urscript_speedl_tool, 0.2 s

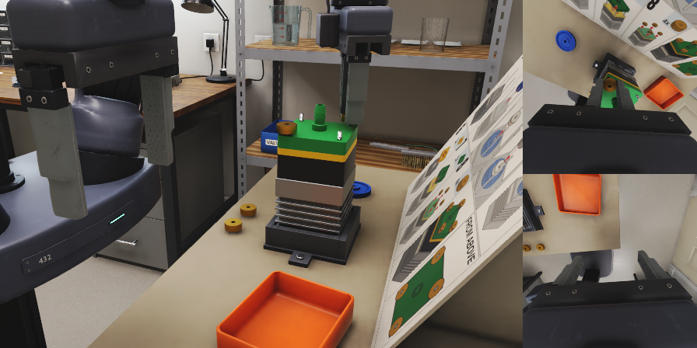R -105 124 320, 0 100 0, -36 0 -93, 96. L 110 135 551, 0 100 0, 5 0 -100, 23. Camera 301, 0 37 93, 100 0 0

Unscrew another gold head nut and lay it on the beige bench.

speedl(in_tool([0.000, 0.000, 0.000, 0.00, 0.00, 0.00]), a=5) # right
rq_move(32) # right
speedl(in_tool([0.000, 0.000, 0.000, 0.00, -0.01, -2.13]), a=5) # left
rq_move(255) # left
